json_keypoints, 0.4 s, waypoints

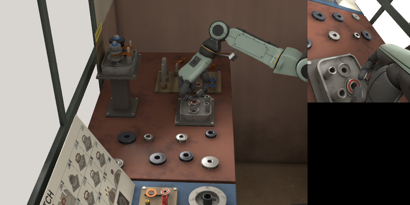R 533 91 50, 0 0 -100, 57 82 0, 7, tips 22 38 129, 24 75 131, 8 52 90, -13 48 80. Base. Camera -75 1550 1079, 39 -74 -55, -90 -44 -5
{"arm": {"points": [532.5, 91.1, 169.8, 524.8, 79.9, 49.8, 540.4, 102.4, 49.8], "thumb": [22.1, 37.5, 128.6], "index": [23.9, 75.4, 130.9], "middle": [8.1, 52.5, 89.6], "ring": [-13.3, 48.1, 79.8]}, "base": [0.0, 0.0, 0.000]}

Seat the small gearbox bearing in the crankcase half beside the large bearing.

{"arm": {"points": [541.9, 63.6, 189.5, 533.2, 48.5, 69.3, 551.8, 80.6, 69.6], "thumb": [22.1, 29.5, 128.6], "index": [22.9, 82.4, 129.9], "middle": [8.1, 52.6, 89.7], "ring": [-13.2, 48.2, 80.0]}, "base": [0.2, 0.0, 0.000]}
